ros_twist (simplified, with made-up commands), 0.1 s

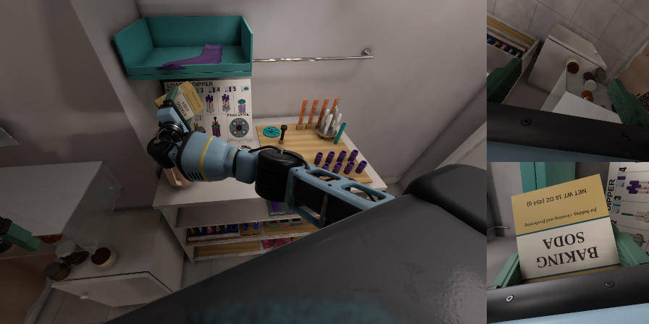R 708 -56 335, 90 -40 18, 7 -28 -96, 87. L 368 348 280, 0 0 -100, 0 100 0, 110. Base. Camera 91 -30 642, 65 -26 -71, -37 -93 0

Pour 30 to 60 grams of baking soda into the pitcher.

right_twist: {linear: {x: -0.003, y: 0.011, z: -0.006}, angular: {x: -0.07, y: 0.05, z: 0.01}}
right_gripper: {position: 0.085}
left_twist: {linear: {x: 0.000, y: 0.000, z: 0.000}, angular: {x: 0.00, y: 0.00, z: 0.00}}
left_gripper: {position: 0.110}
cmd_vel: {linear: {x: 0.000, y: 0.000}, angular: {z: 0.00}}
